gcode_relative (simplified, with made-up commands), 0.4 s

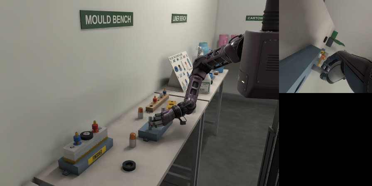R 459 -141 76, 95 -9 -31, 11 99 3, 10, tips 10 28 104, 19 50 105, 4 51 105, -8 36 47, -18 35 43. Base. Camera 365 852 559, 14 -94 -32, -99 -15 0

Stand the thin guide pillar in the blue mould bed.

G91 G1 X-3.7 Y0.3 Z5.4 A0.5 B1.0 C-1.0 S24.1
M100 (thumb) -1.7 -18.8 1.4
M100 (index) 0.3 13.9 1.4
M100 (middle) 0.0 14.0 0.7
M100 (ring) 0.1 -0.2 1.3
